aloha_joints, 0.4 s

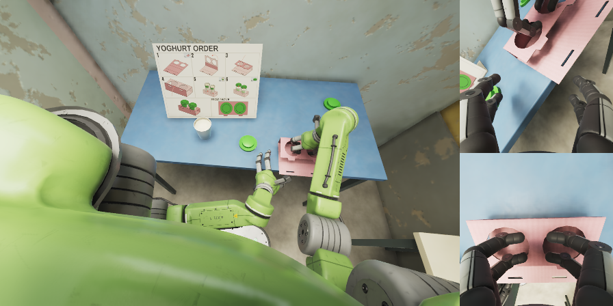R joints -7 -20 69 62 47 -128 126, 511 -139 32, 17 5 -98, 28 -96 0, 30, tips 18 -24 129, 18 22 129, -18 21 130, -18 -23 130. L joints -64 -44 51 89 -27 -81 138, 395 -42 11, 83 -7 -56, -44 -71 -56, 119, tips 18 68 147, 18 -67 146, -18 -68 147, -18 68 147. Torso joints 633. Base. Camera 89 23 679, 41 16 -90, 37 -93 0
[-1.124, -0.772, 0.891, 1.551, -0.473, -1.415, 2.407, 0.94, 0.018, 0.068, 0.147, 0.018, -0.067, 0.146, -0.018, -0.068, 0.147, -0.018, 0.068, 0.147, -0.117, -0.342, 1.210, 1.082, 0.825, -2.225, 2.208, 0.24, 0.018, -0.024, 0.129, 0.018, 0.022, 0.129, -0.018, 0.021, 0.130, -0.018, -0.023, 0.130, 0.633, 0.000, 0.000, 0.000]

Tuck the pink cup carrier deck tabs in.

[-1.070, -0.772, 0.899, 1.559, -0.462, -1.377, 2.343, 0.87, 0.018, 0.063, 0.147, 0.018, -0.058, 0.147, -0.018, -0.059, 0.148, -0.018, 0.060, 0.148, -0.092, -0.507, 1.055, 1.388, 0.650, -1.817, 1.958, 0.21, 0.018, -0.024, 0.130, 0.018, 0.019, 0.128, -0.018, 0.019, 0.129, -0.018, -0.018, 0.129, 0.633, 0.000, 0.000, 0.000]
